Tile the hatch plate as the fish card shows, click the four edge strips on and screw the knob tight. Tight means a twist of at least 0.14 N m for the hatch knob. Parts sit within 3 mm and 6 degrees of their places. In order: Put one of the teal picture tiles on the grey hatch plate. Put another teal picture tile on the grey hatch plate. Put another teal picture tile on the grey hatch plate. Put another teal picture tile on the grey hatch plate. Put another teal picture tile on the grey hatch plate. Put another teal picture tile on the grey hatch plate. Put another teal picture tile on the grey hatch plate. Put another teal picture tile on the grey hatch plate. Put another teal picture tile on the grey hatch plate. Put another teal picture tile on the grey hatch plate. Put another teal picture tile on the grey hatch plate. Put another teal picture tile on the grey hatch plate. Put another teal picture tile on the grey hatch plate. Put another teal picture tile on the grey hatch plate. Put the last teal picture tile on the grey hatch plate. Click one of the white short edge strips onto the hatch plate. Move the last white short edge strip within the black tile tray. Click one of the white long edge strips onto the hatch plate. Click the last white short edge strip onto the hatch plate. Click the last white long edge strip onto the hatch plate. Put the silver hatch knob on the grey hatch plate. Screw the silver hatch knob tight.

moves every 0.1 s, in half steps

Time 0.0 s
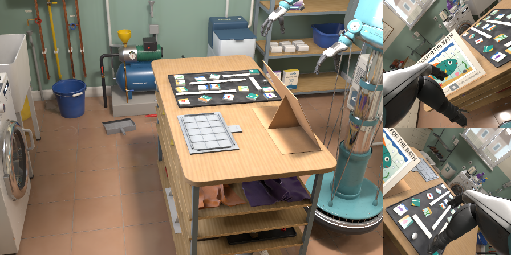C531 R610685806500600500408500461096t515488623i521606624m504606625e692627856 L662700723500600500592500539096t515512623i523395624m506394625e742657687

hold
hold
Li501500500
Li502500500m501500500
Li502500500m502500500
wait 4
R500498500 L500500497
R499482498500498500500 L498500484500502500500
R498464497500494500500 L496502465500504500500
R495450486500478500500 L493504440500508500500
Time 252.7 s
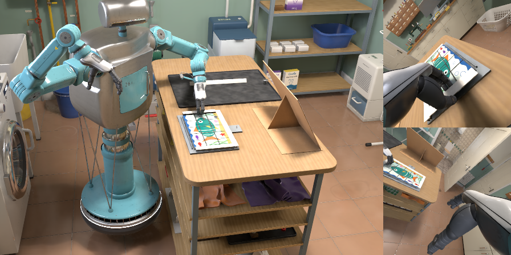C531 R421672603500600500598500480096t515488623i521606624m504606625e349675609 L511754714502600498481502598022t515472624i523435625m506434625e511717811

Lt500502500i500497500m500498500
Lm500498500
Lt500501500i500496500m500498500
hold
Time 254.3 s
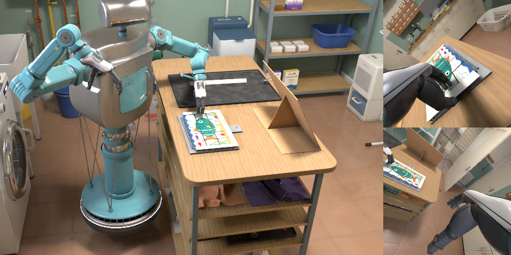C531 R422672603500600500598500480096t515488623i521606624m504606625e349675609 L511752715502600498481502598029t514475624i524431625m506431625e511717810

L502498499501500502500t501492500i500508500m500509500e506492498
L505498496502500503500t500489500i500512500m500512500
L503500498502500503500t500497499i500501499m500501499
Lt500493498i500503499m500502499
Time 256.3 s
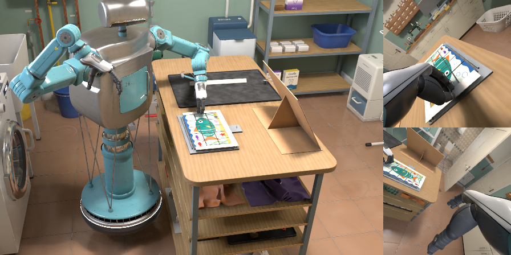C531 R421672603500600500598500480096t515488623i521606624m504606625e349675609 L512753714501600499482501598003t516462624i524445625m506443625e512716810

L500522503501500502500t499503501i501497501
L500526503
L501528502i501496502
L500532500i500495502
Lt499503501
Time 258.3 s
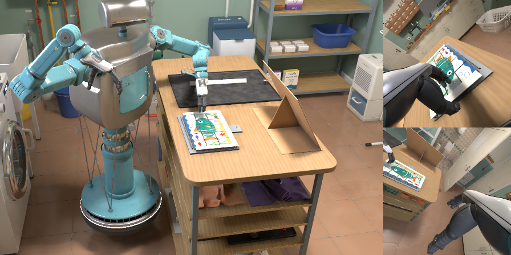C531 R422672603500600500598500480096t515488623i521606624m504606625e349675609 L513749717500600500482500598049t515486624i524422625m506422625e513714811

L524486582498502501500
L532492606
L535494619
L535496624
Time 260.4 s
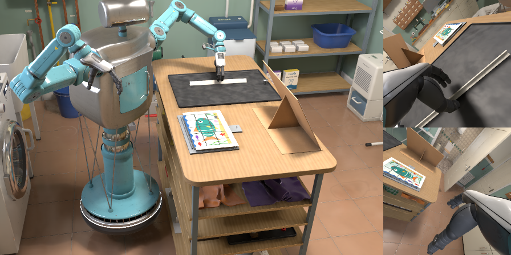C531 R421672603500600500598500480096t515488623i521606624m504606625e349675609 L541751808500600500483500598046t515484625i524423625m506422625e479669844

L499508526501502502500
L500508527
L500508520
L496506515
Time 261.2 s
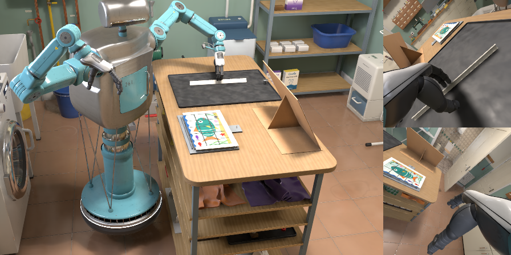C531 R422672603500600500598500480096t515488623i521606624m504606625e349675609 L540753816500600500484500599046t515484625i524423625m506422625e479670845

L498504511
L498502511
L498500511
L499494506
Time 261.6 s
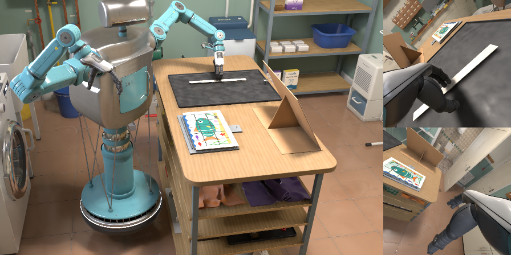C531 R422672603500600500598500480096t515488623i521606624m504606625e349675609 L539754818499600500484500599046t515484625i524423625m506422625e479670845

L500488500e488504504
L502492489
L503498480
L504502475
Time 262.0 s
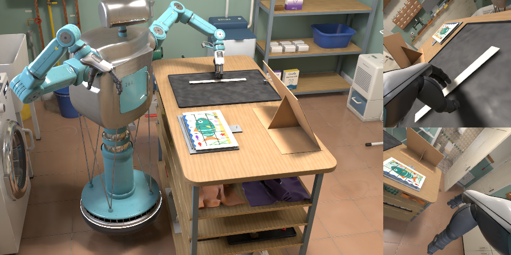C531 R421672603500600500598500480096t515488623i521606624m504606625e349675609 L540752817499600500484500599046t515484625i524423625m506422625e478670845

L505502474
L505502474
L503502478
L502502486
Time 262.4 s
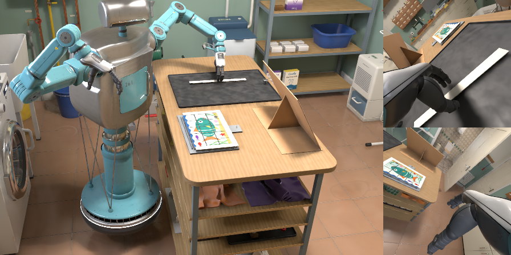C531 R422672603500600500598500480096t515488623i521606624m504606625e349675609 L541753811499600500484500599046t515484625i524423625m506422625e479671845

hold
hold
hold
L497510502499498498500t500495499i500505500m500505500
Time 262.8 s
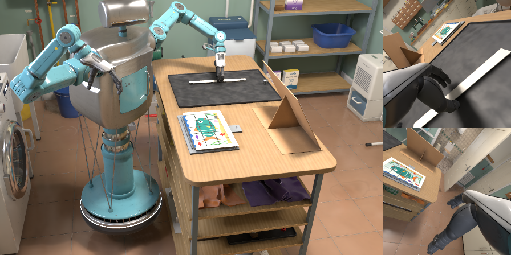C531 R422672603500600500598500480096t515488623i521606624m504606625e349675609 L541753811500600500483500599046t515484625i524423625m506422625e479671845

L495518504t500489499i500511500m500510500
L497520502t500489500i500512500m500511500
L500516500t500490500i500512500m500511500
L500510500t500492500i500505500m500504500
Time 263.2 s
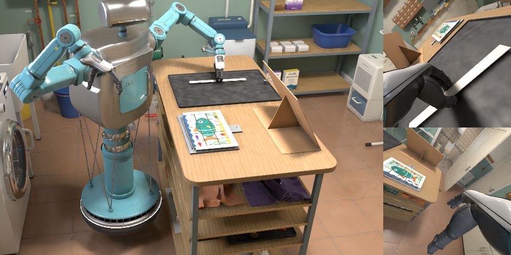C531 R422672603500600500598500480096t515488623i521606624m504606625e349675609 L540757811500600500483500598021t515472624i524436626m506435625e480672845

Lt500502500i499500500m500504500
L500502500t500499499i499502499m500500499
Lt500495498i499504499m500502499
Lt501489498i500506499m500503499
Lt501490498
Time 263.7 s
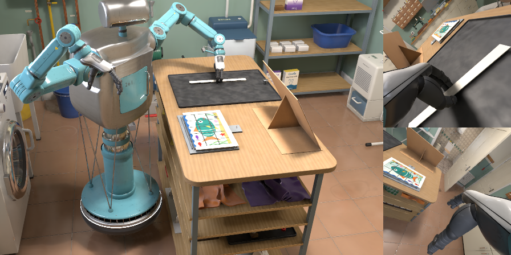C531 R422672603500600500598500480096t515488623i521606624m504606625e349675609 L540757811500600500483500598020t515472624i524437625m506436625e480672845

Lm500504499
L500498500
L500496500
L500490500
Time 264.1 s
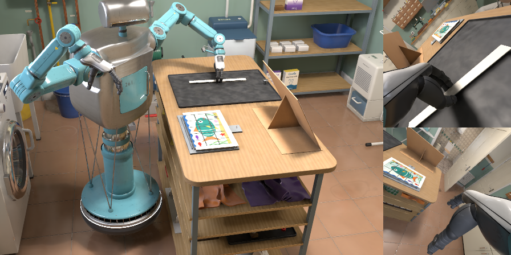C531 R422672603500600500598500480096t515488623i521606624m504606625e349675609 L540756811500600500483500598020t515471624i524437626m506436625e480672845

L500482500
L496478488500504500500
L490478470500508500500
L482480446500514500500
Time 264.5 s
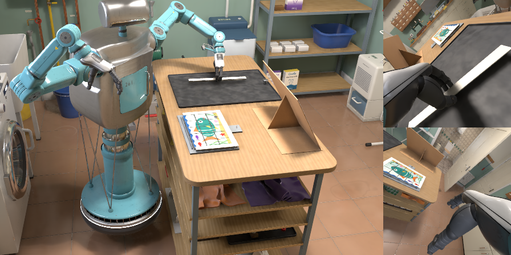C531 R422672603500600500598500480096t515488623i521606624m504606625e349675609 L539752807500600500487500599020t515471624i524437626m506436625e478670845

L473482425500520500500
L468486411500524500500
L466490405500528500500
L467492402500528500500
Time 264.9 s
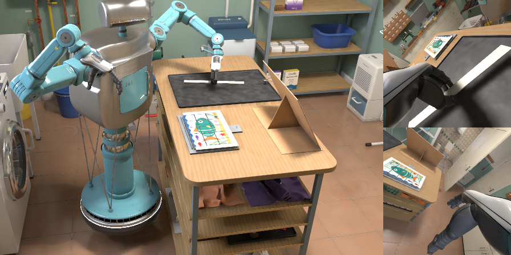C531 R422672603500600500598500480096t515488623i521606624m504606625e349675609 L532749788500600501505499600020t515471624i524437626m506436625e481669844

L465492401498528501500
L464494402498528501500
L464496402498528501500
L464496402500530500500
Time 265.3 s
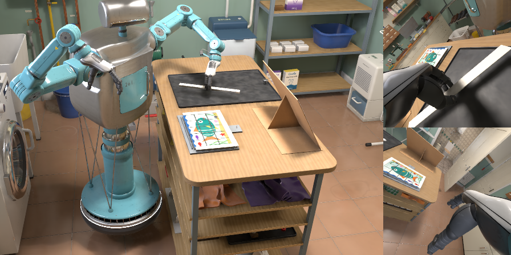C531 R422672603500600500598500480096t515488623i521606624m504606625e349675609 L525748768500600500525500597020t515471624i524437626m506436625e489674841

L464496402500530500500
L464496402498530501500
L464496402498530501500
L467496402497530500500
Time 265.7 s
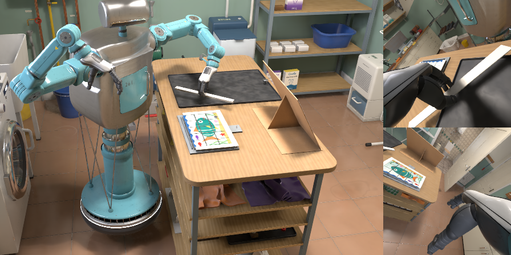C531 R422672603500600500598500480096t515488623i521606624m504606625e349675609 L517747747500600500546500589020t515471624i524437626m506436625e502685833

L467498402499530498500
L466498405500530500500
L467498407500530500500
L470500407500530500500e554546402
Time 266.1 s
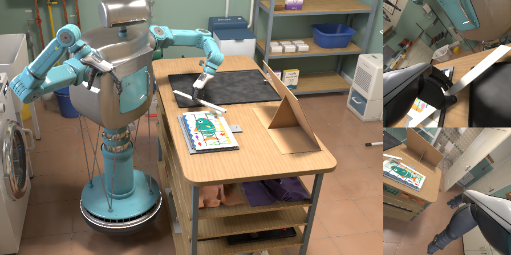C531 R422672603500600500598500480096t515488623i521606624m504606625e349675609 L510747728500600500564500577020t515471624i524437626m506436625e515698817

L470502407500530500500
L471500409500532500500
L473502410498532501500
L474502412497530500500
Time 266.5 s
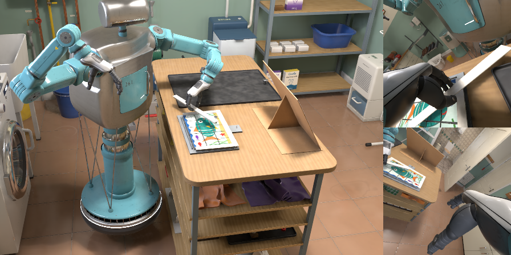C531 R422672603500600500598500480096t515488623i521606624m504606625e349675609 L504747709499600500580500560020t515471624i524437626m506436625e523706794

L475502414499530498500
L478502414499530498500
L479504413500530500500e502502386
L479506413500530500500e493496388
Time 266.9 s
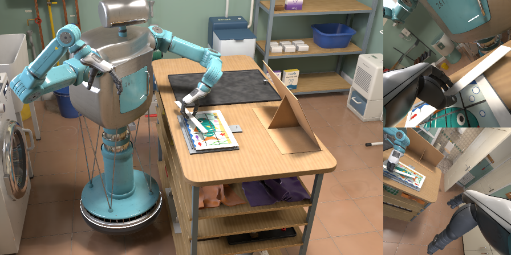C531 R422672603500600500598500480096t515488623i521606624m504606625e349675609 L500748690500600500591500541020t515471624i524437626m506436625e525709770

L481506414499530498500e484494389
L484506422499528498500e479494398
L486508435499524498500
L491510452499516498500
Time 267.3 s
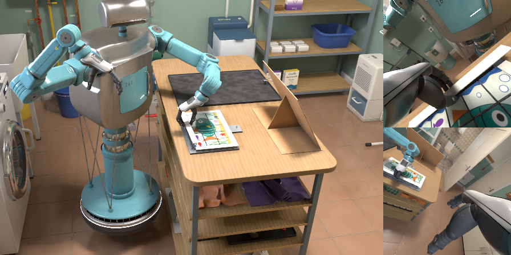C531 R422672603500600500598500480096t515488623i521606624m504606625e349675609 L497750675500600500597500523020t515471624i524437626m506436625e521707749

L494512469500510500500
L498508484500506500500
L500504493
hold
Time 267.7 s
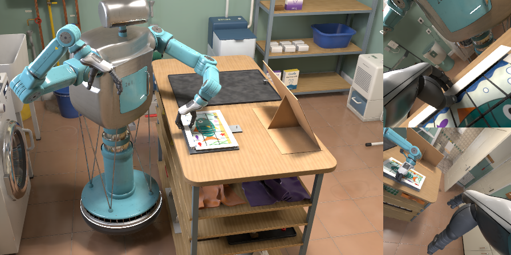C531 R422672603500600500598500480096t515488623i521606624m504606625e349675609 L496751672500600500598500520020t515471624i524437626m506436625e519707743

hold
L500502500500498500500
L500506497500496503500
L499508498
L500508500
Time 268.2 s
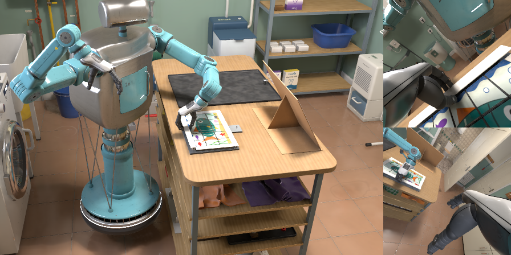C531 R422672603500600500598500480096t515488623i521606624m504606625e349675609 L496753672499600500598501521020t515471624i524437626m506436625e518708743

hold
hold
hold
Li499506498
L498500501503498500500
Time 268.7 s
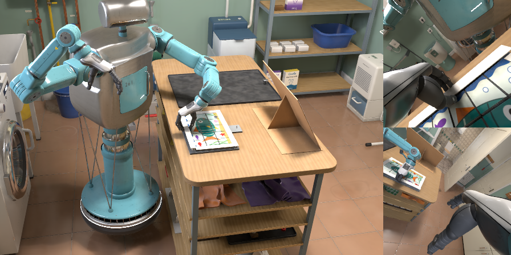C531 R422672603500600500598500480096t515488623i521606624m504606625e349675609 L496753672499600500598501522020t515471624i524437625m506436625e518709743

L498506501
L500510500
L500510500
hold
hold
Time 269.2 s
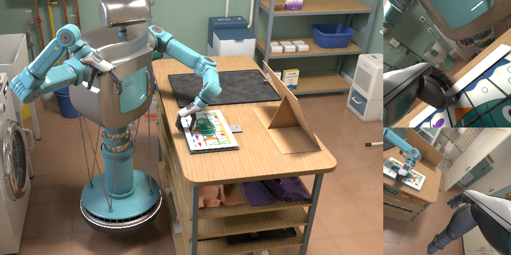C531 R421672603500600500598500480096t515488623i521606624m504606625e349675609 L496754672499600501597501522020t515471624i524437625m506436625e518709743

Lt501495499i499503499m500502499
L500504500t501500500i500500501m500501500
Lt500501500i500499500m500499500
Lt500502500i500499500m500498500
Lt500503500i500498499m500498500
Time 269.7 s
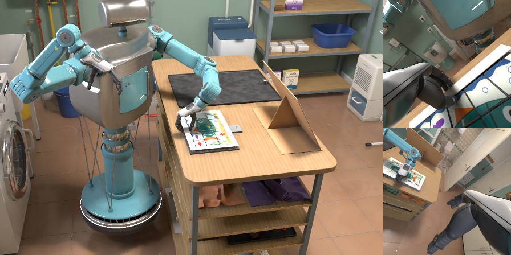C531 R421672603500600500598500480096t515488623i521606624m504606625e349675609 L496754672499600501597501522022t516472624i524435626m507435625e518709743

Lt500504500i500497500m500497500
Lt500505501i500497500
Lt500505501i500499500
L501504502t500506501
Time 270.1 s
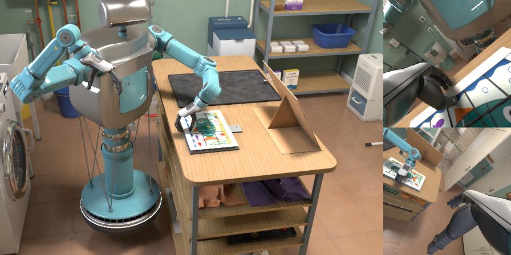C531 R421672603500600500598500480096t515488623i521606624m504606625e349675609 L496754672499600501597501522027t516474624i524433625m507432625e518709743

L501506502
L501504502
L501500502t499506501
L503494500
L503488500t499505500
L500486500t500499500i500498500
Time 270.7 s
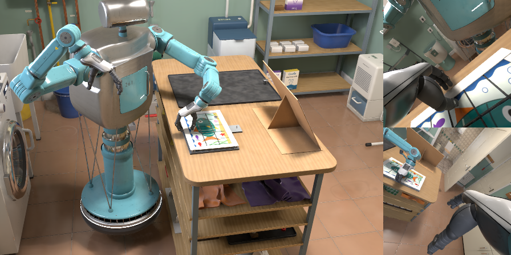C531 R422672603500600500598500481096t515488623i521606624m504606625e349675609 L496753672499600501597501522033t515480625i524433625m507432625e518709743

Lt500496500m500499500
L500498500t500496500
hold
Li499500500
Lt500496500i499503500m500503500
